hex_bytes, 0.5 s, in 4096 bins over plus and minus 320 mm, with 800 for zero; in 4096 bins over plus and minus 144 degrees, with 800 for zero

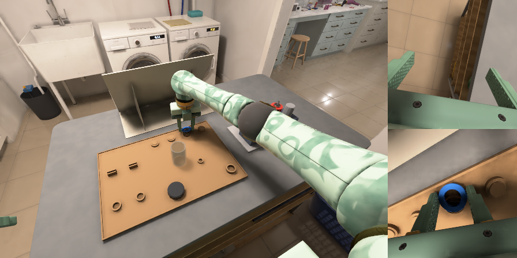R -32 499 524, 0 100 0, 98 0 18, 42. L -493 447 117, -18 91 38, 91 0 42, 110. Base. Head -25 44. Camera 527, 0 70 72, 100 0 0

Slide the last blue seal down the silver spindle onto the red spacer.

7FE81078D800800807B30800800800800800800000800800800800800
